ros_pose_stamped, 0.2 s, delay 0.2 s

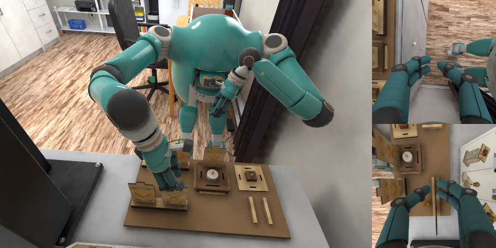R 634 -120 171, -1 37 -93, 100 0 -1, 12, tips 0 -16 146, 12 14 146, -12 14 146. L 296 4 130, 3 -37 -93, -100 0 -3, 12, tips 0 15 146, 12 -14 147, -12 -14 147. Camera 895 -103 600, -74 0 -68, -4 100 4
right_pose: {position: {x: 0.6336, y: -0.1197, z: 0.1714}, orientation: {x: -0.696, y: -0.693, z: -0.130, w: 0.136}}
right_gripper: {position: 0.0124}
right_thumb: {thumb_x: 0.0000, thumb_y: -0.0158, thumb_z: 0.1458}
right_index: {index_x: 0.0115, index_y: 0.0137, index_z: 0.1461}
right_middle: {middle_x: -0.0115, middle_y: 0.0137, middle_z: 0.1461}
left_pose: {position: {x: 0.2958, y: 0.0039, z: 0.1299}, orientation: {x: 0.693, y: -0.695, z: 0.147, w: 0.123}}
left_gripper: {position: 0.0125}
left_thumb: {thumb_x: 0.0000, thumb_y: 0.0152, thumb_z: 0.1456}
left_index: {index_x: 0.0115, index_y: -0.0144, index_z: 0.1469}
left_middle: {middle_x: -0.0115, middle_y: -0.0144, middle_z: 0.1467}

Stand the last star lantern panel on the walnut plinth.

right_pose: {position: {x: 0.6336, y: -0.1199, z: 0.1689}, orientation: {x: -0.696, y: -0.692, z: -0.131, w: 0.135}}
right_gripper: {position: 0.0127}
right_thumb: {thumb_x: 0.0000, thumb_y: -0.0158, thumb_z: 0.1459}
right_index: {index_x: 0.0115, index_y: 0.0143, index_z: 0.1461}
right_middle: {middle_x: -0.0115, middle_y: 0.0142, middle_z: 0.1461}
left_pose: {position: {x: 0.2956, y: 0.0035, z: 0.1301}, orientation: {x: 0.693, y: -0.695, z: 0.147, w: 0.123}}
left_thumb: {thumb_x: 0.0000, thumb_y: 0.0153, thumb_z: 0.1455}
left_index: {index_x: 0.0115, index_y: -0.0149, index_z: 0.1469}
left_middle: {middle_x: -0.0115, middle_y: -0.0136, middle_z: 0.1467}
